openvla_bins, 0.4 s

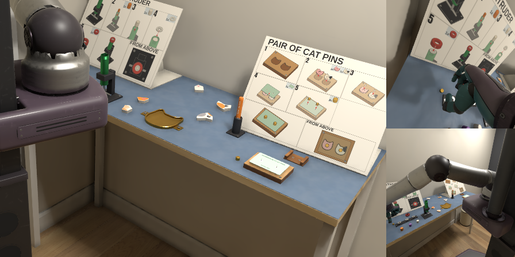R -440 -252 1705, -9 88 47, 82 -21 54, 20, tips 16 22 106, 17 71 107, 6 44 74, -10 40 66, -22 39 60. Base. Camera 675, 11 -88 -47

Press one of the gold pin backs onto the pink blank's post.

126 141 135 128 128 128 54 128 128 128 128 128 128 128 128 128 128 128 128 128 128 128 128 128 128
